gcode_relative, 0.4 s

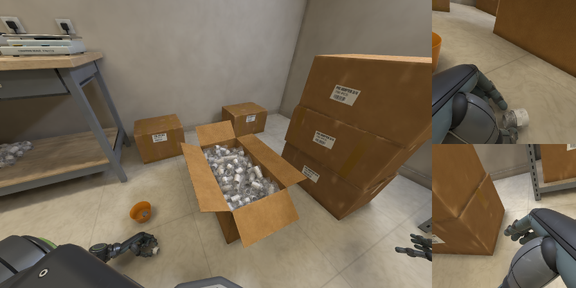R 626 -567 324, 51 59 -63, 67 -73 -15, 114, tips 18 -13 147, 25 124 148, 5 125 149, -15 125 145, -33 123 122. L 303 484 20, 12 -76 -64, -99 -15 -1, 19, tips 18 -30 148, 18 -83 149, 7 -52 88, -12 -48 79, -25 -46 71. Camera 133 33 955, 76 31 -57, 37 -93 0

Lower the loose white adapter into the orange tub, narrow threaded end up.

T2 G91 G1 X0.2 Y0.3 Z-0.7 A0.0 B0.0 C0.0 S0.0
T2 M100 (thumb) 0.1 -3.9 -1.7
T2 M100 (index) 0.1 4.8 -1.6
T2 M100 (middle) 0.1 0.0 -1.3
T2 M100 (ring) 0.0 0.1 -1.1
T2 M100 (little) -0.2 -1.1 -1.0
